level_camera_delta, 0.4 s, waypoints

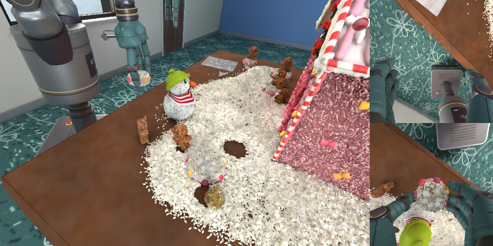R -199 364 806, 7 100 1, -5 -1 100, 92, tips 0 -64 232, 37 59 234, 0 57 234, -37 57 234. L -69 223 1473, 0 100 0, 17 0 -98, 202, tips 0 120 232, 37 -117 234, 0 -117 234, -37 -117 234. Camera 1307, 4 62 78, 100 -6 0

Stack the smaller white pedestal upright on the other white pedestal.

R509499354499512500485t500508499i500497500m500496499r500496499 L500500500500500500500
